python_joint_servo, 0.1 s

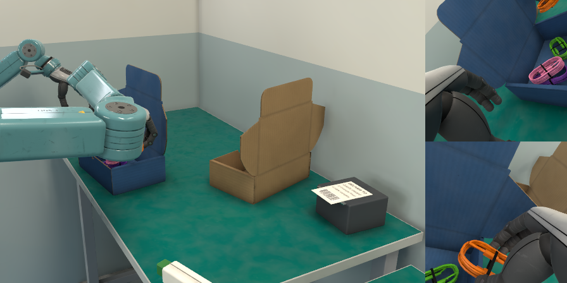R joints 93 9 -82 100 43 -94 110, 542 49 934, 9 27 -96, 95 -32 0, 34, tips 15 20 124, 21 70 125, 4 70 125. L joints 26 55 10 113 75 -82 -13, 495 369 942, 11 -7 -99, -84 52 -13, 56, tips 15 -11 124, 21 -82 125, 4 -83 125. Torso joints 229. Base. Camera 105 -1058 1374, 48 80 -35, 86 -52 0
right.servo_j([1.618, 0.158, -1.437, 1.737, 0.743, -1.642, 1.913])
right.gripper.move(0.034)
right.move_thumb(0.015, 0.020, 0.124)
right.move_index(0.021, 0.070, 0.125)
right.move_middle(0.004, 0.070, 0.125)
left.servo_j([0.458, 0.963, 0.177, 1.972, 1.316, -1.430, -0.225])
left.gripper.move(0.056)
left.move_thumb(0.015, -0.011, 0.124)
left.move_index(0.021, -0.082, 0.125)
left.move_middle(0.004, -0.083, 0.125)
torso.move(0.229)
base.move(0.000, 0.000, 0.000)

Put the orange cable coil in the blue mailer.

right.servo_j([1.620, 0.033, -1.470, 1.572, 0.734, -1.521, 1.836])
right.gripper.move(0.020)
right.move_thumb(0.016, 0.040, 0.120)
right.move_index(0.020, 0.058, 0.122)
right.move_middle(0.005, 0.063, 0.123)
left.servo_j([0.459, 0.964, 0.178, 1.972, 1.318, -1.431, -0.225])
